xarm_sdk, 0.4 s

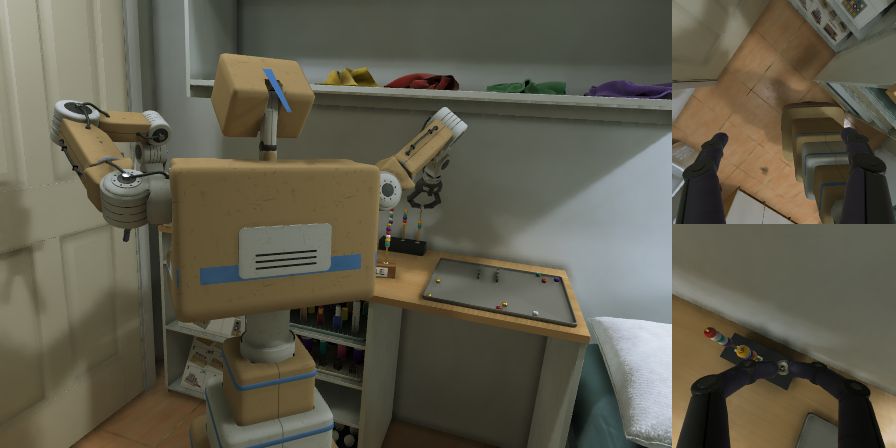R 436 -704 172, 53 -20 -83, -36 -93 0, 9, tips 0 -14 129, 0 12 131. L 409 216 137, 0 0 -100, 0 -100 0, 126, tips 0 75 146, 0 -74 147. Base. Camera -936 276 521, 88 -41 -25, -41 -91 5
right.set_servo_cartesian([435.5, -703.5, 171.7, -179.7, -34.3, -21.0])
right.set_gripper_position(62)
right.move_thumb(0.0, -13.9, 129.4)
right.move_index(0.0, 11.8, 130.6)
left.set_servo_cartesian([408.9, 216.2, 136.6, -180.0, 0.1, 0.0])
left.set_gripper_position(850)
left.move_thumb(0.0, 74.6, 146.0)
left.move_index(0.0, -74.0, 146.6)
base.move(0.0, 0.0, 0.0)

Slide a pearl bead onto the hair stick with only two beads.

right.set_servo_cartesian([435.7, -702.6, 161.1, -179.6, -34.4, -21.0])
right.set_gripper_position(0)
right.move_thumb(0.0, -10.5, 127.2)
right.move_index(0.0, 4.2, 126.9)
left.set_servo_cartesian([409.0, 216.3, 136.5, -180.0, 0.0, 0.0])
base.move(0.2, 0.1, 0.0)
